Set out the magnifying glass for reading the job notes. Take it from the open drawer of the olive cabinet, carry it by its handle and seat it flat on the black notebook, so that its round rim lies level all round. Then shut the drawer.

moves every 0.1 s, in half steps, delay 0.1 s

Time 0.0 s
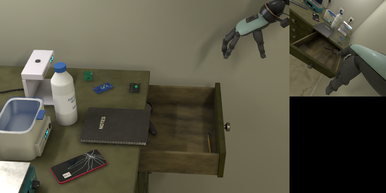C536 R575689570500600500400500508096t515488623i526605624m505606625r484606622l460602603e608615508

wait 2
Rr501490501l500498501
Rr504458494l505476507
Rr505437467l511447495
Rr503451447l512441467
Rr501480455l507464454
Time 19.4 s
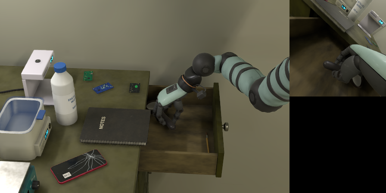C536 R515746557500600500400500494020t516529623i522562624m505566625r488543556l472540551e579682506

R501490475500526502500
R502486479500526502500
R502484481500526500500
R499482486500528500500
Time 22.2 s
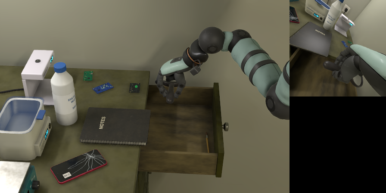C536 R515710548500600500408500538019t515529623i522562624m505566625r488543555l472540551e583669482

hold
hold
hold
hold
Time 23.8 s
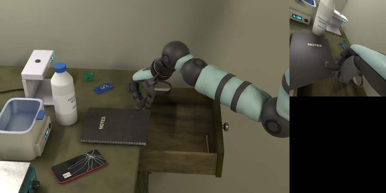C536 R493710537501600501431500572019t515529623i522562624m505566625r488543555l472540551e577669466

R450502473502528498500
R443502473504530497500
R436502468504532497500
R436502468502534498500
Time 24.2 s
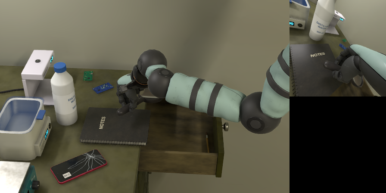C536 R481711531502600501448500585019t515529623i522562624m505566625r488543555l472540551e563666465

R437500470502534498500
R439500470502532498500
R443508469502530498500
R446520474500528498500t502525491
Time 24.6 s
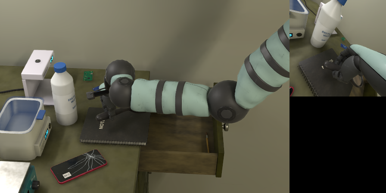C536 R467712523503600501471500596019t515529623i522562624m505566625r488543555l472540551e544657464

R462528483500520498500
R482532491
R499532496500502500500
R502524500500502500500
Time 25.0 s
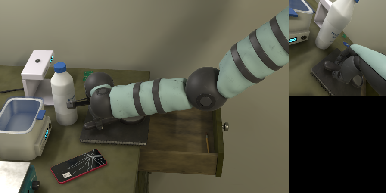C536 R461718520504600501483500598019t515529623i522562624m505566625r488543555l472540551e531647463

R500512502
R498504500
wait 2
R502500500t501513496i500495498m500492496
Rt500499500i500499500m500499500
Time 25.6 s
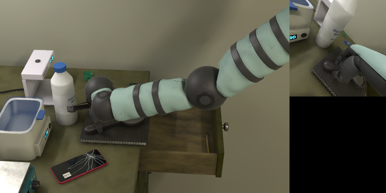C536 R460720520504600501483500599019t515529623i522562624m505565624r488543555l472540551e531647463

Ri500501500m500501500
R500498500
Rt500501500i500501500m500501500
Rt500500499i500501500m500501500
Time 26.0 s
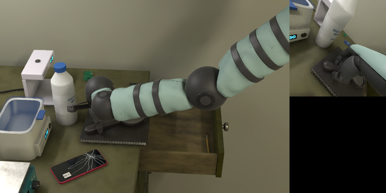C536 R461720520504600501483500599024t515527624i522564625m505567625r488543555l472540551e531647463

R500500500t500496500i500505500m500505500r500500501
Rt500490500i501509500m500508500r500498505l500498504
Rt500492501i501509501r500497506l501497505
Rt500496501r500498506l501498506
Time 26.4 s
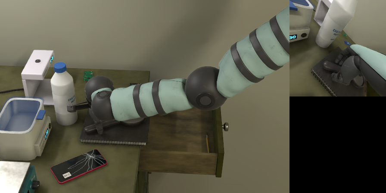C536 R461720520504600501483500599037t515520624i523571625m505574625r488541559l473539553e531647463

Rr500500505l500499504
Ri500502500r500500504l500500503
hold
Ri500502500
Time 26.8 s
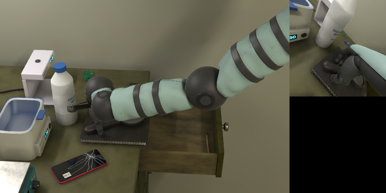C536 R461720520504600501483500599042t515518625i523575625m505576625r489540565l473537559e531647463

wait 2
R500486500
R500466500
R502444502
R509434504i500499500
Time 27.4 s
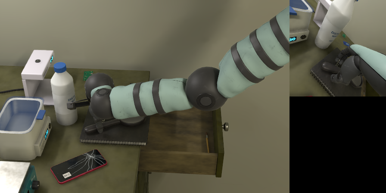C536 R461716520504600501483500599042t515518625i523576625m505576625r489540566l473538559e531647463

R538450517499502504500
R572474532498504511500
R596498542498504513500
R599510545498504513500
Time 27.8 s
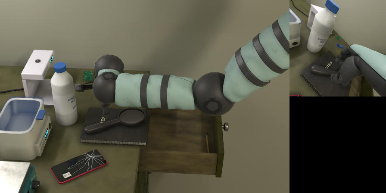C536 R469706524500600500485500599042t515518625i523575625m505576625r489540566l473538559e538653464

R601516545497506513500
R603518544498506513500
R601518543498506513500
R599518543499506515500
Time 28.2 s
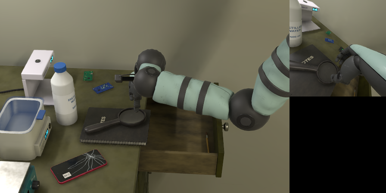C536 R491708534490599499488500599042t515518625i523575625m505576625r489540566l473538559e559664465

R599516545499506515500
R601516543499504515500
R597516544501504514500
R596516542501506514500
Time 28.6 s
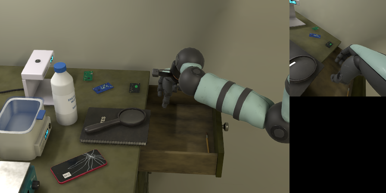C536 R512712543479598498492500600042t515518625i523575625m505576625r489540566l473538559e581671461

R592514541501506514500
R590514539500504512500
R590516539498504513500
R592516541499504515500
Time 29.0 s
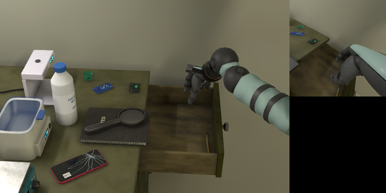C536 R533715552470595499496500600042t515518625i523575625m505576625r489540566l473538559e593672454

R594518540501504514500
R596522540501504514500
R590532539500504512500
R579546537500504510500
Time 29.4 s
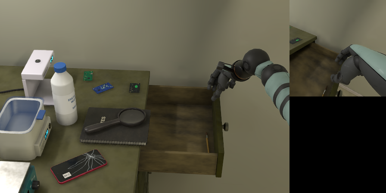C536 R553719561460592500500500600042t515518625i523575625m505576625r489540566l473538559e594672454

R561564528500502508500
R543576520499502506500
R525580511501502504500
R511580506
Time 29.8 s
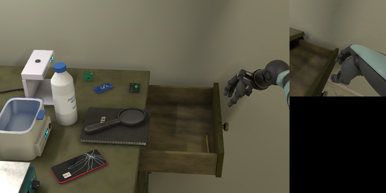C536 R567732568454589501502500600042t515518625i523575625m505576625r489540566l473538559e595672462

R505568503
R498550500
R498528498
R500512500
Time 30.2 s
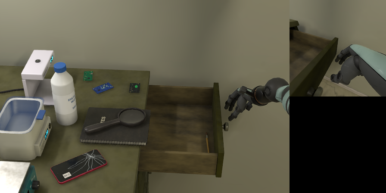C536 R569747569453588501502500600042t515518625i523575625m505576625r489540566l473538559e596671467

hold
R500498500
hold
hold
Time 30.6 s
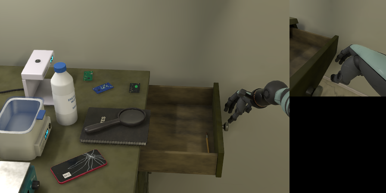C536 R569749569453588501502500600042t515518625i523575625m505576625r489540566l473538559e596671467

R492500502
R482500502
R472500502
R466500503
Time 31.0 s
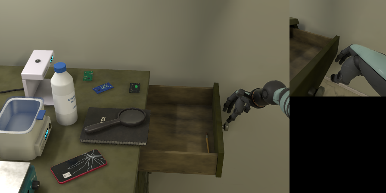C536 R567749569453588501502500600042t515518625i523575625m505576625r489540566l473538559e596671467

R456500503
R442500504i500501500
R425500505
R416500507
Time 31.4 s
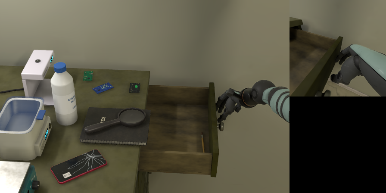C536 R558749570453588502503500600041t515518625i523574625m505576625r489540566l473538559e594671468

R411500506
R409500506i500502501
R409500506i500503501
R409500506
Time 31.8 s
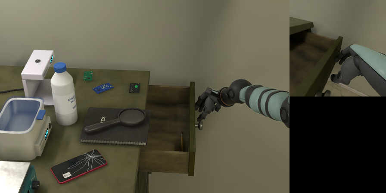C536 R540749571453588502503500600041t515518625i523574625m505576625r489540566l473538559e589670472

R409500506
R407500507
R409498506i500503500
R411498506
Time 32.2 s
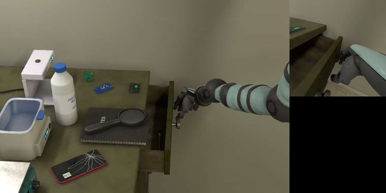C536 R521749572453588502503500600041t515518625i523574626m505576625r489540566l473538559e581667479

R422498506i500503500
R438498506
R454498505
R466498503
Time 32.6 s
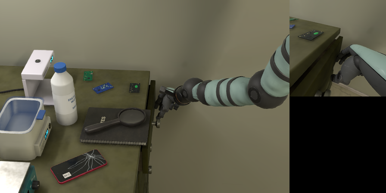C536 R506749573453588501503500600042t515518625i523575625m505576625r489540566l473538559e571662486

R472498502
R476498503
R482498504
hold
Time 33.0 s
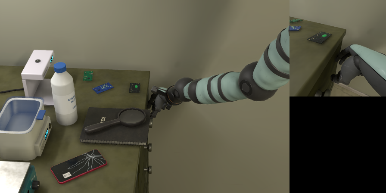C536 R500749574453588501503500600042t515518625i523576625m505576625r489540566l473538559e566659489

hold
R506494499t500498500i501506501m500502501
R524492499t500494500i501510500m500505501
R553490498t500491500i501511500m500508501
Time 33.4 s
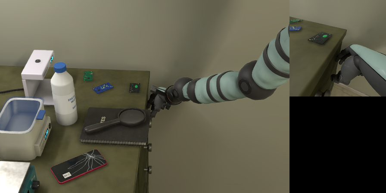C536 R500748574453588501503500600043t515518625i523577626m505576625r489540566l473538559e566660489

R575488495t500490500i501508500m500510500
R580486492t500492500
R576484495i500501500
R558488496
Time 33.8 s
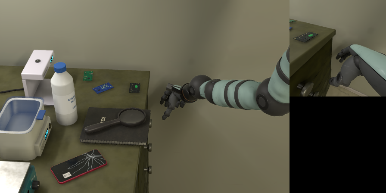C536 R514745573453588501502500600065t514507625i524588626m505587626r489540566l473538559e578666480

R540492498
R518496498
hold
R498500500
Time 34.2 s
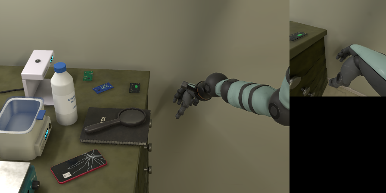C536 R524744572453588501502500600068t514505625i524588626m505588626r489540566l473538559e583669475

hold
hold
hold
hold
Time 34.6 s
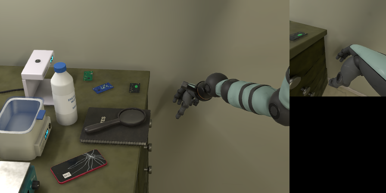C536 R524744572453588501502500600068t514505625i524588626m505588626r489540566l473538559e583669475

hold
hold
hold
hold
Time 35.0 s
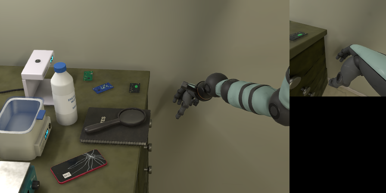C536 R524744572453588501502500600068t514505625i524588626m505588626r489540566l473538559e583669475

hold
hold
hold
hold
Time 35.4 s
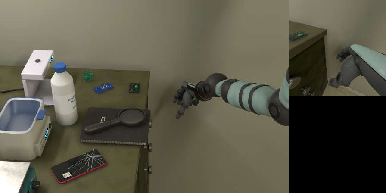C536 R524744572453588501502500600068t514505625i524588626m505588626r489540566l473538559e583669475

done
